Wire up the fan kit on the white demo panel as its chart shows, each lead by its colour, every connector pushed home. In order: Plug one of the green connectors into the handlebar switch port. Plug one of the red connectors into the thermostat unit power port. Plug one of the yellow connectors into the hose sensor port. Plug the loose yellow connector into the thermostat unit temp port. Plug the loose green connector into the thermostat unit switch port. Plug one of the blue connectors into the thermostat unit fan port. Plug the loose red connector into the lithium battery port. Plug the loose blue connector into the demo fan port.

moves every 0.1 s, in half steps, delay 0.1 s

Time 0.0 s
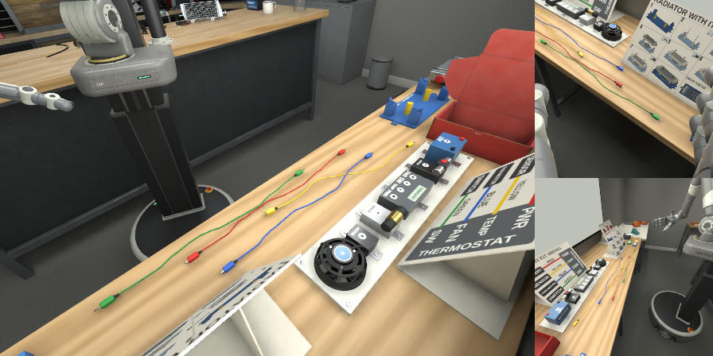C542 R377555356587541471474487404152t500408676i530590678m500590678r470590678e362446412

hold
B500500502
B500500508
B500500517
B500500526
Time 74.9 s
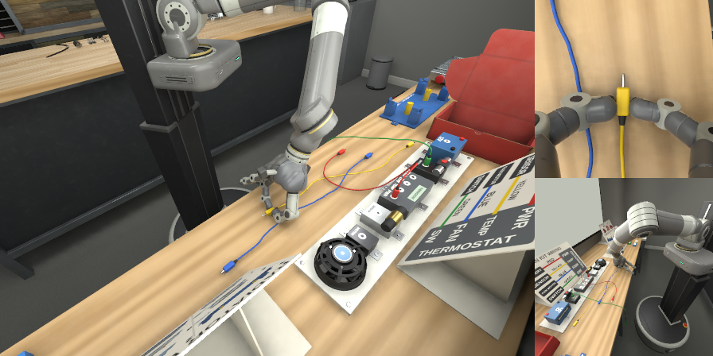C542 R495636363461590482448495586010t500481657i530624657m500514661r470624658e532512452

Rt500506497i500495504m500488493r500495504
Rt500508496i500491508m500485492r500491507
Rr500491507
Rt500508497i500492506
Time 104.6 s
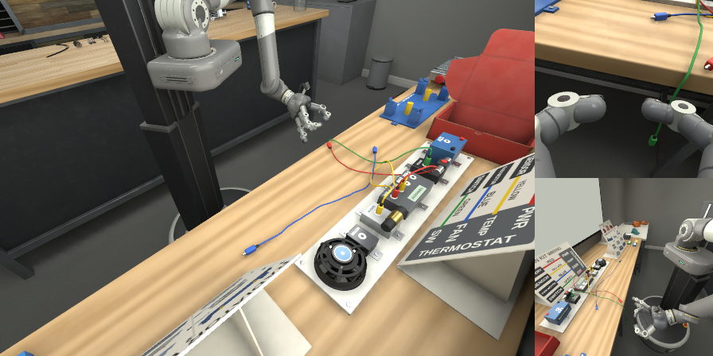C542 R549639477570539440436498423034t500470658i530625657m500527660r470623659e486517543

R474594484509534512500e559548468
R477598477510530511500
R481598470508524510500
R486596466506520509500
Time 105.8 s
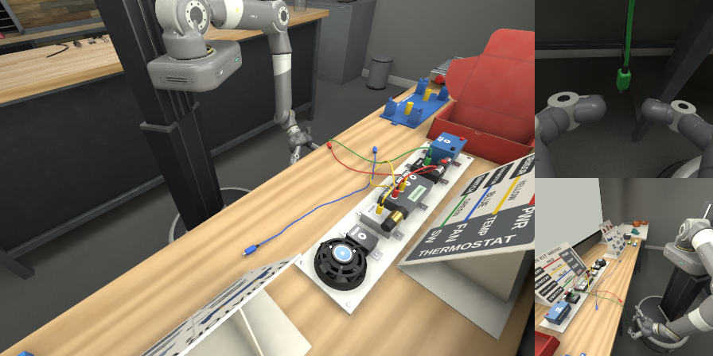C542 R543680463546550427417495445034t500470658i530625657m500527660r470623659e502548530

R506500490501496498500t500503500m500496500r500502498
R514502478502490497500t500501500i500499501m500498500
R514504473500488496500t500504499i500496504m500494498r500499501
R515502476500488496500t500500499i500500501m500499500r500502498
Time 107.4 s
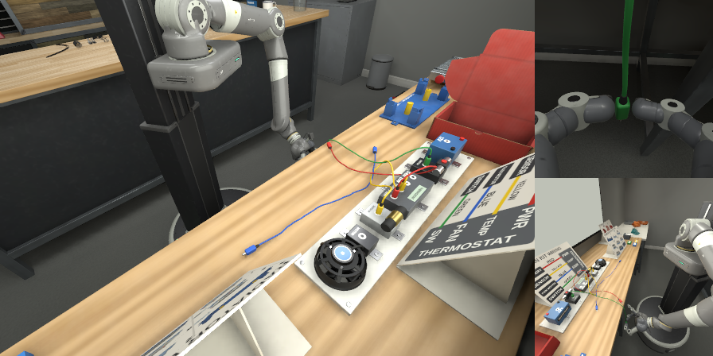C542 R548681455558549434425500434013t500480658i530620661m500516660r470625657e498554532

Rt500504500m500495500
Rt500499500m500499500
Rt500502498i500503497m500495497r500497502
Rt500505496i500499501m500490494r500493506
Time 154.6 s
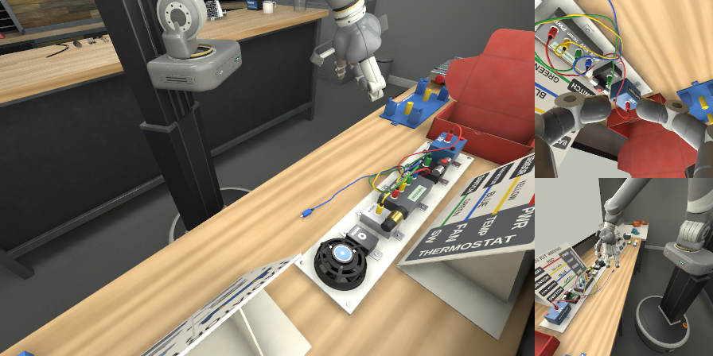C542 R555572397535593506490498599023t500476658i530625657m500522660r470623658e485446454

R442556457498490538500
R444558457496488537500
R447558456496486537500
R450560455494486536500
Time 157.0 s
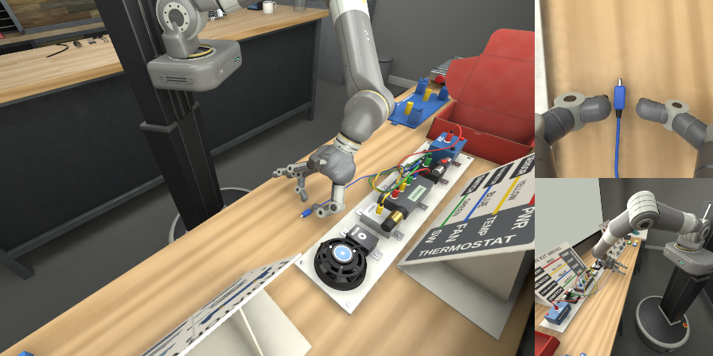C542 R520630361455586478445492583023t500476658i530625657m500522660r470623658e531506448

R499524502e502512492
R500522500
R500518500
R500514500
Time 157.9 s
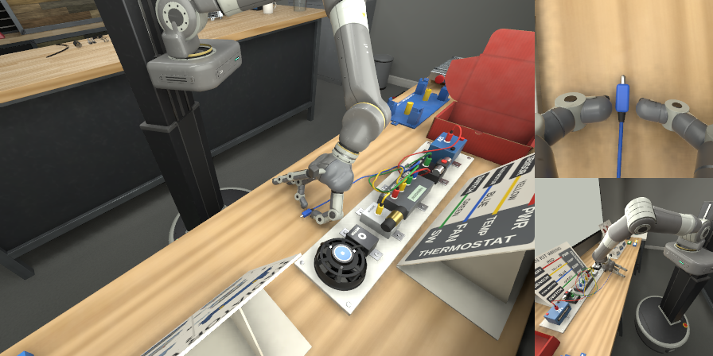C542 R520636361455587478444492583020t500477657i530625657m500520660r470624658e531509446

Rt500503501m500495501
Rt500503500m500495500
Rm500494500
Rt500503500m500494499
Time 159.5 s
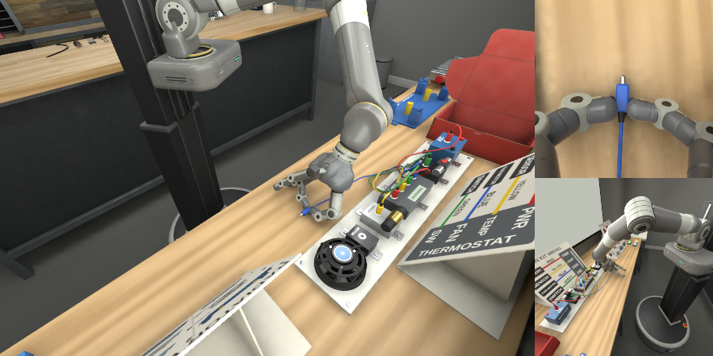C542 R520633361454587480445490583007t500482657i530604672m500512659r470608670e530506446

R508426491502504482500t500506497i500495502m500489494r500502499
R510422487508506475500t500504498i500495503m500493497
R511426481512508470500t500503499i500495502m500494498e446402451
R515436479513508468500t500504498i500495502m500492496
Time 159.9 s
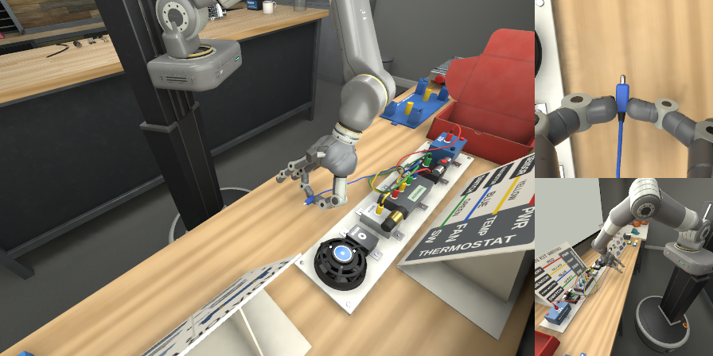C542 R523618359468594485447496584008t500482657i530598675m500513660r470606672e522487441

R516446482513508468500t500505498i500498501m500491495
R519454481514510466500t500506497i500499500m500489494
R518460478515510467500t500507496m500488493
R517464475515508467500t500508496m500487493
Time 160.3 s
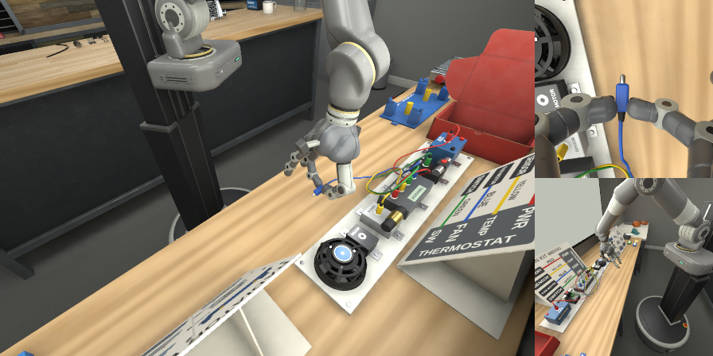C542 R527607355492600495452501588007t500482657i530595676m500512660r470607671e509473429

R519468476514508466500
R521474478515508464500t500509496m500486493
R521478478515508464500
R523482474514508466500
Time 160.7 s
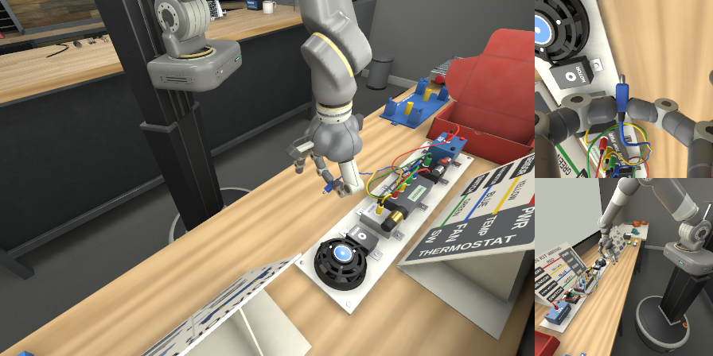C542 R532600350517598505458503591007t500482657i530594676m500512660r470607671e497467417

R523486474514508466500
R522492476515510464500
R520496475515508464500
R520502475515508464500
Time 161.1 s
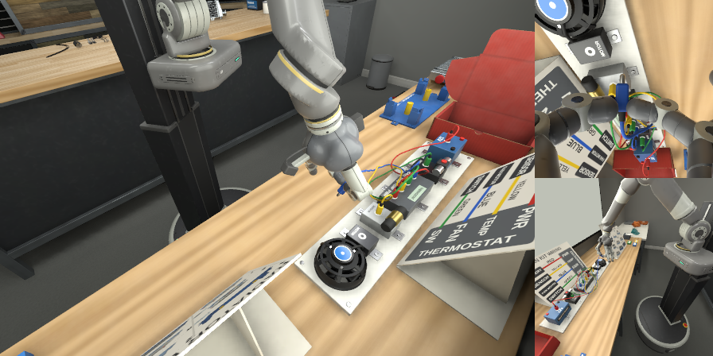C542 R538597345542590512466504594007t500482657i530594676m500513660r470607671e488468405

R522508476515508464500
R521516478515508464500
R520522479515510464500
R517528480512510465500
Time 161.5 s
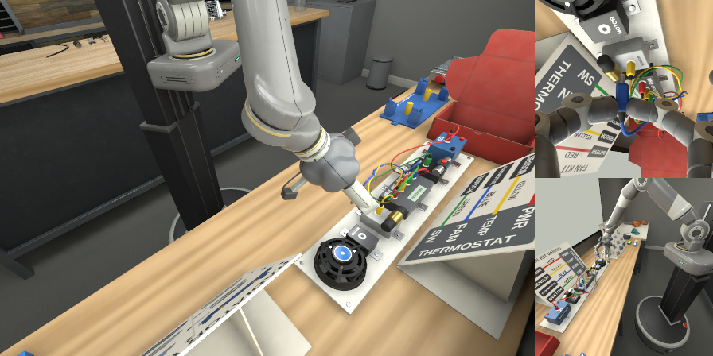C542 R543599340564575517472502596007t500482657i530594676m500513660r470607671e480476391

R517534480512508465500
R515540483513508468500
R513542487509508473500
R510542492507504481500
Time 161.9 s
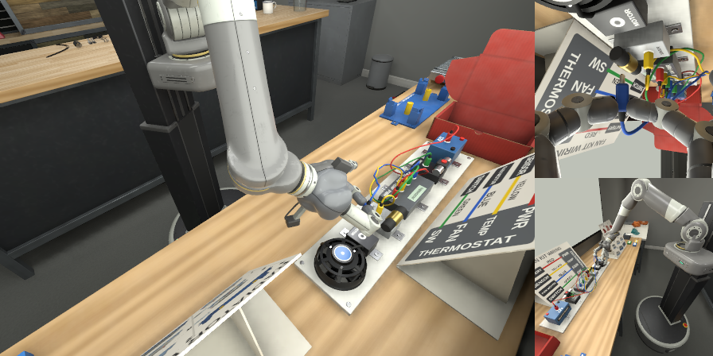C542 R547606335581556518479499598007t500482657i530594676m500513660r470607671e473490379

R505538496506502487500
R501522498t500507497m500488493
Rt500504498m500492496
hold
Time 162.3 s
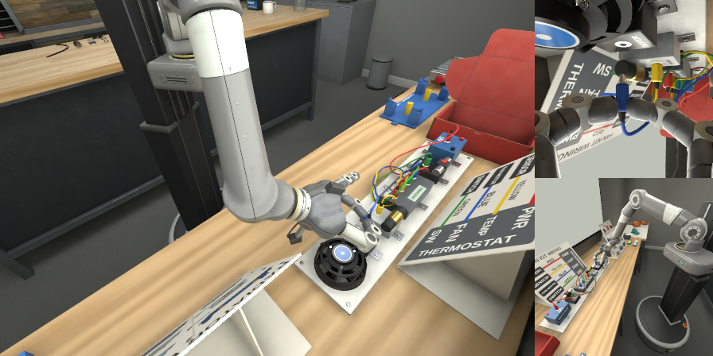C542 R548612334585549518480498598007t500482657i530594676m500513660r470607671e471497375

Rt500503499m500493497
R500502500
hold
Rt500504498m500493496
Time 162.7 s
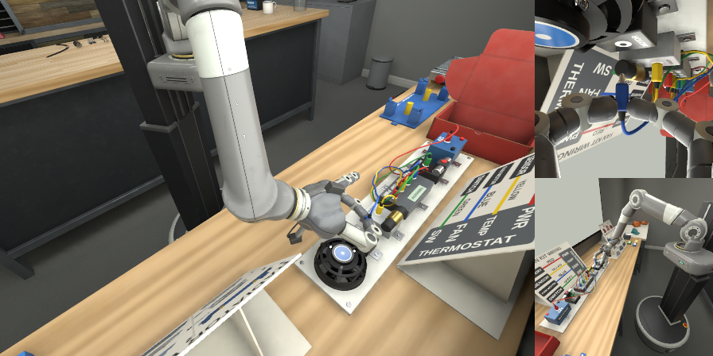C542 R548612334585549518480498598008t500482658i530594676m500513661r470607671e471497375

hold
hold
hold
hold
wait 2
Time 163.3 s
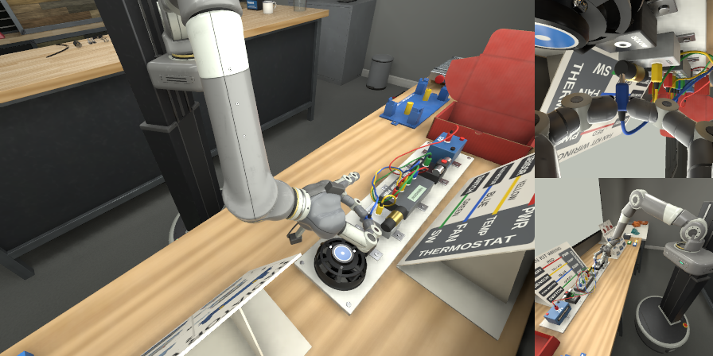C542 R548612334585549518480498598008t500482658i530594676m500513661r470607671e471497375

hold
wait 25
R500510500503502499500
R498520499504502500500t500506497i500502499m500490495r500501499
R498524499504500500500t500508496m500488494
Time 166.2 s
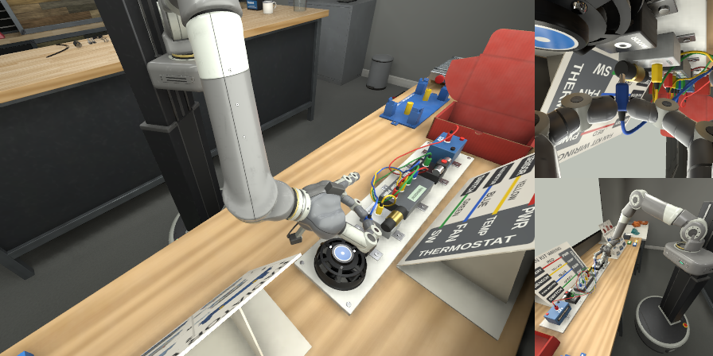C542 R548613335585549518481497598008t500482658i530594676m500513661r470607671e471499374

R499520497504500500500i500501500
R498518499m500487494
R500514500i500499501m500487493
R500510500
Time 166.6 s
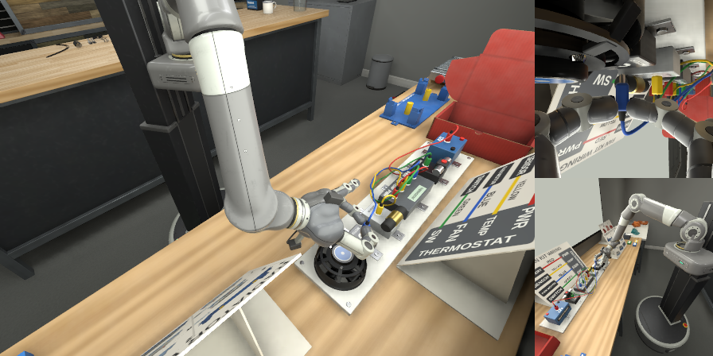C542 R548618334585548520481494598007t500482658i530596676m500513661r470604673e471503373

R500510500
R500510500
R500510500
Rt500509495m500486492r500504497
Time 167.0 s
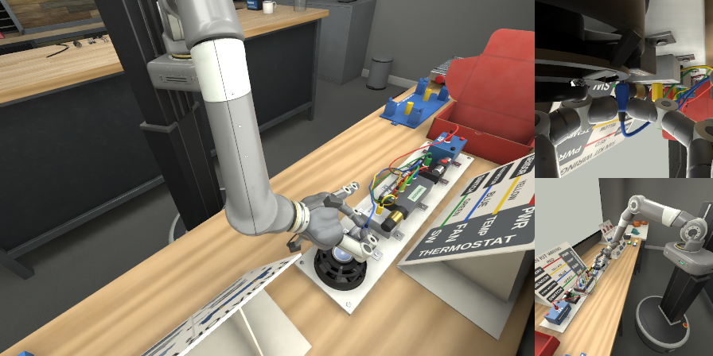C542 R548620334585548519481495598007t500482658i530595676m500512660r470604673e472504373

Rt500510495m500484491
Rt500512493m500481489
Rt500513493m500479488
R499504502t500515491m500476484
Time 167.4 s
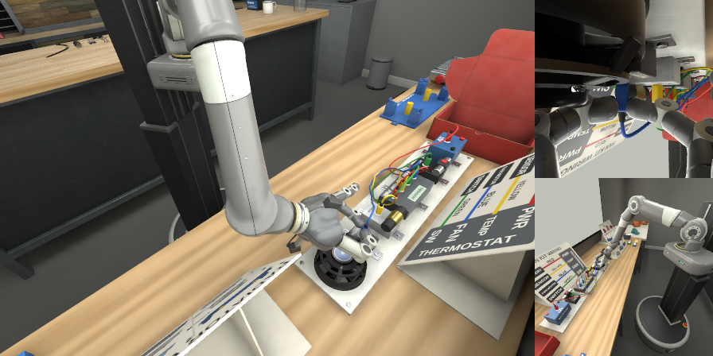C542 R548620334585548519481495598006t500483657i530595676m500512660r470602674e472504373

R500508500t500516491m500475484
R500514500
R499516502
R501518503
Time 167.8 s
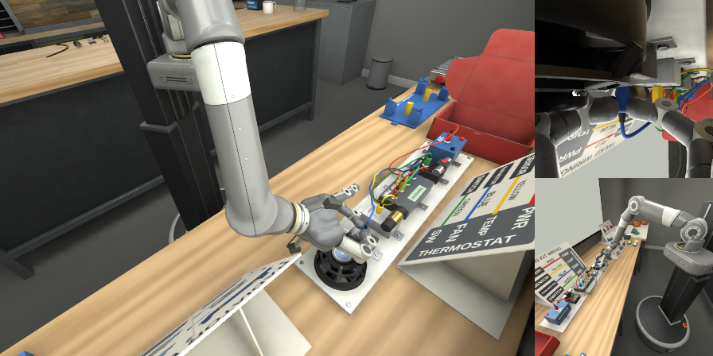C542 R548621334585548519481495598006t500483657i530595676m500513660r470602674e472505372

R502522501
R502522501
Rt500515492m500474483
hold
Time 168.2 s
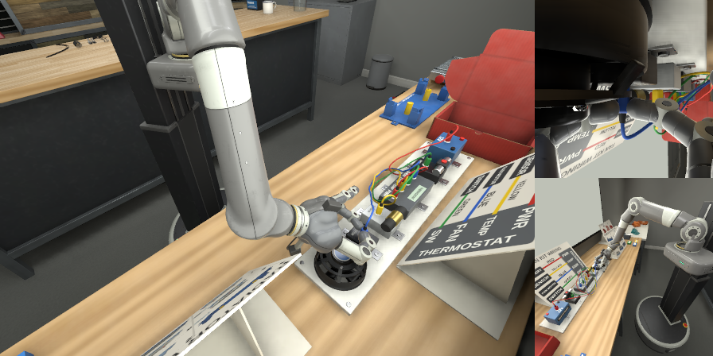C542 R548622334586548519481495598006t500483657i530595676m500513660r470602674e472507372

hold
R501512503
R501506503
R502500501
R502496501
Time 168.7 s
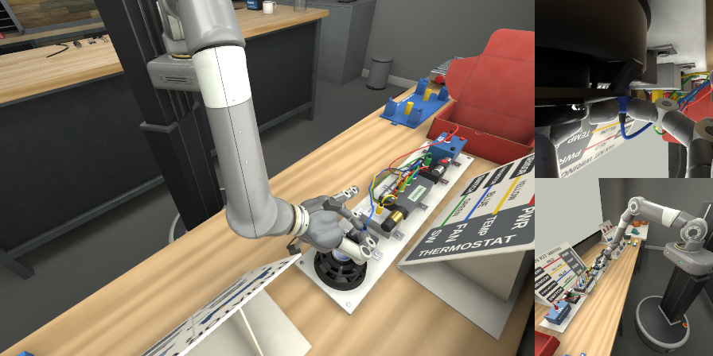C542 R548622334585549519481495598006t500483657i530595676m500513660r470602674e472506372

R502496501
Rt500512493i500498501m500478486r500505497
R500496500i500499500m500479487
Rt500514492m500476485r500506496
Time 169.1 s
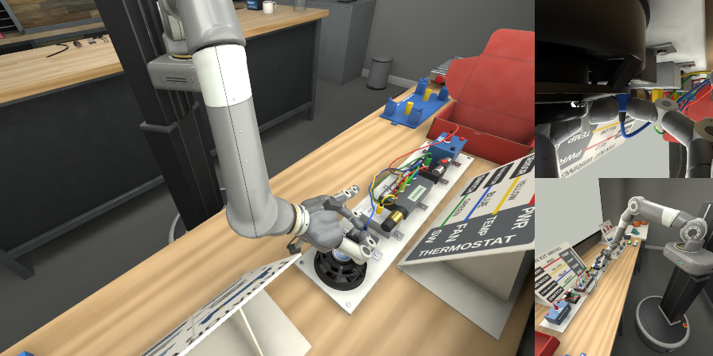C542 R548622334585549519481495598006t500483657i530594677m500512660r470602674e472505372

Rt500511494m500481489r500503498
R500498500t500504498m500493497r500499500
R500500500t500499500m500501500r500499501
Rt500498500m500502500
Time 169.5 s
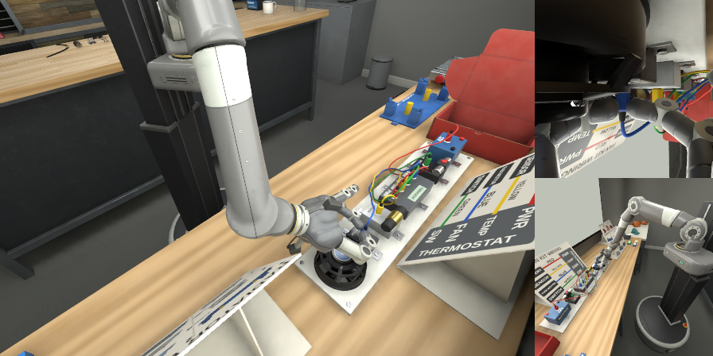C542 R548622334585548519481495598007t500483657i530594677m500513661r470601675e472506372

Rt500496499m500502499
Rt500495500m500503499
Rt500493500i500515492m500508499r500508495
Rt500497501i500520489r500514491
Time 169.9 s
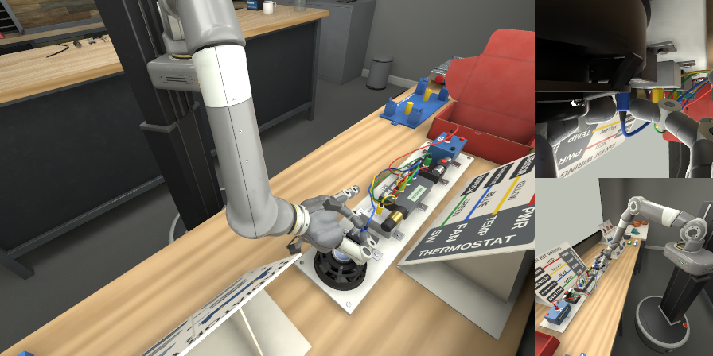C542 R548622334585548519481495598015t500479657i530594676m500517660r470600675e472506372

Rm500504500r500520486
R499498502i500515490
R496484500i500512491r500508493
R491468495i500510492r500505496
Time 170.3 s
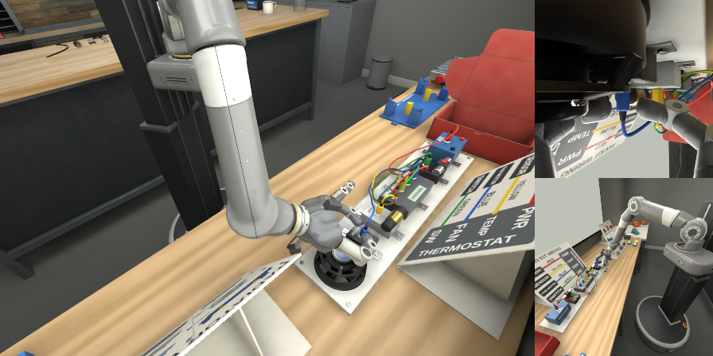C542 R548621334585548519481494598022t500476658i530616664m500522660r470617663e471504373

R487448490i500506495r500505496
R483434490r500505496
R480418487i500502498r500505496
R476412485r500504496
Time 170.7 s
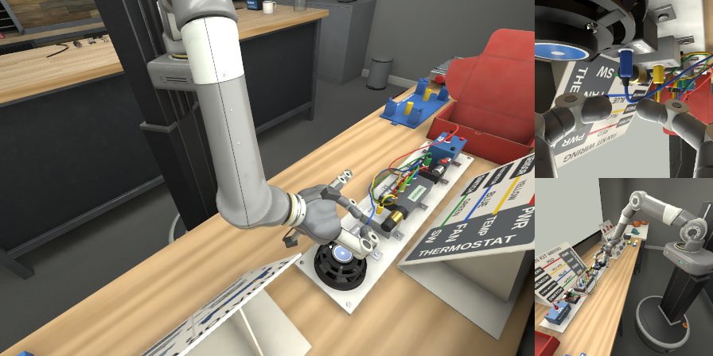C542 R544608332585549519481495598022t500476658i530624658m500522660r470621661e468493376

R465428488497500501500
R451458491495500501500r500504496
R441506501495498501500r500503497
R436548513
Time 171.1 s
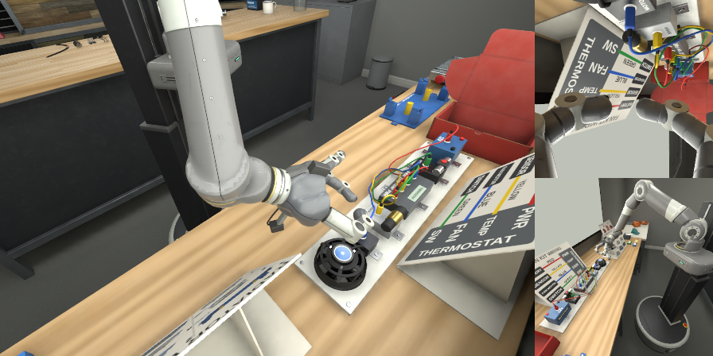C542 R535596330585550517482498598022t500476658i530625657m500522660r470621660e463485378

R445562518497496501500
R455556517496494500500r500503497
R469542516497494501500
R477530511500494500500
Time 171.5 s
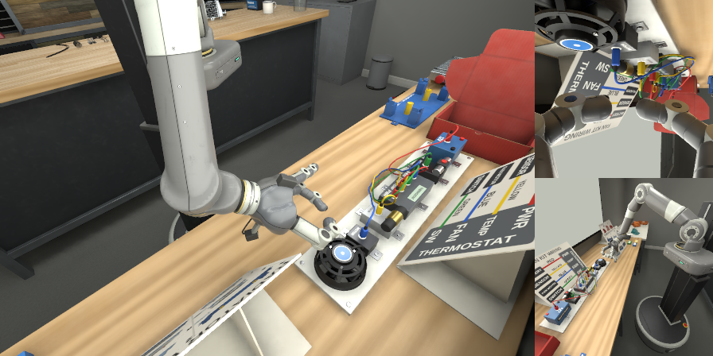C542 R524608334584551519478500598022t500476658i530625657m500522660r470620661e460491374

R488516504r500503497
hold
R502500501r500503497
Rr500503497
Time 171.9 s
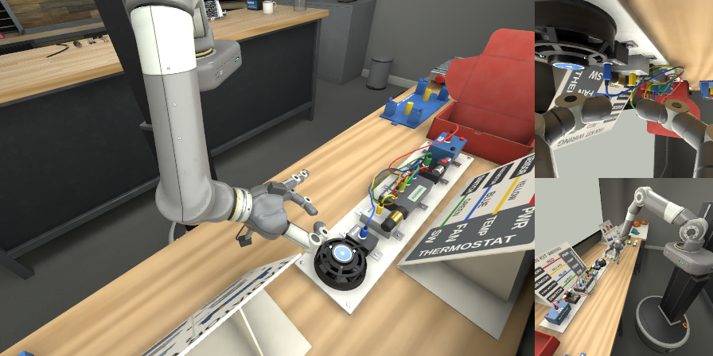C542 R522611335584550521476500597022t500476658i530625657m500522660r470618663e460493373

Rr500503497
hold
Rr500505496
hold
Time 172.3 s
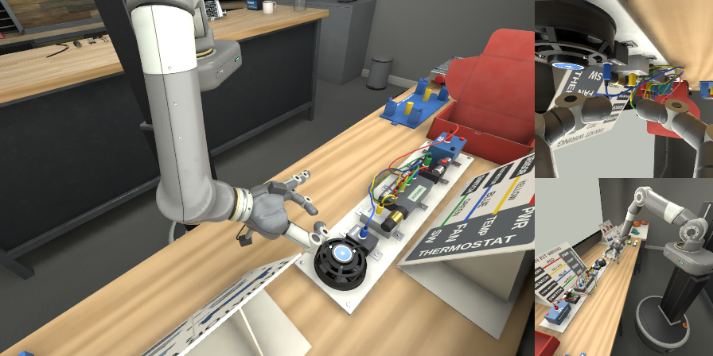C542 R522611335584551521476500597022t500476658i530625657m500522660r470616664e460493373

hold
Rr500505496
Rr500505496
hold
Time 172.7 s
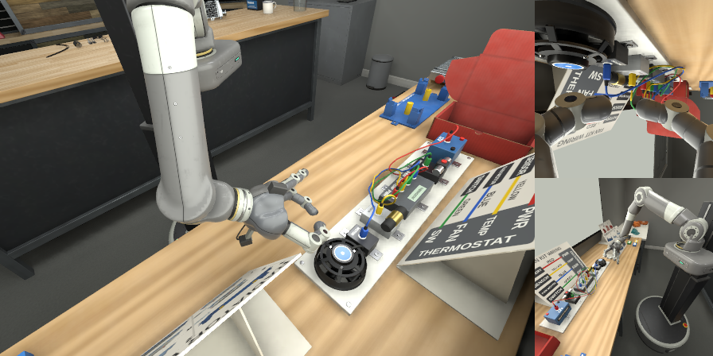C542 R522611335584551521476500597022t500476658i530625657m500522660r470622660e460493373

hold
hold
hold
hold
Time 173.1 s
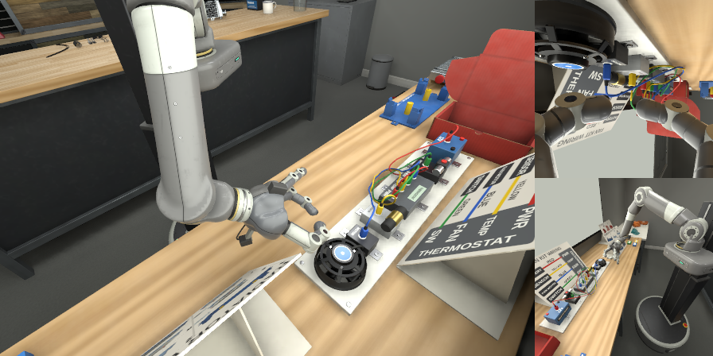C542 R522611335584551521476500597022t500476658i530625657m500522660r470625657e460493373

done
